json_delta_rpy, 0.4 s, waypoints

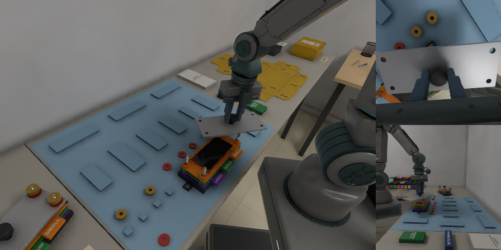R 278 -202 134, 0 0 -100, -93 -36 0, 29. Base. Camera 412 360 543, 0 -77 -63, -99 -7 9

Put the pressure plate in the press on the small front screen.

{"arm": {"position": {"x": 43.3, "y": 72.0, "z": 0.0}, "rotation": {"roll": 0.1, "pitch": -0.1, "yaw": 30.4}, "grip": 0.16}}
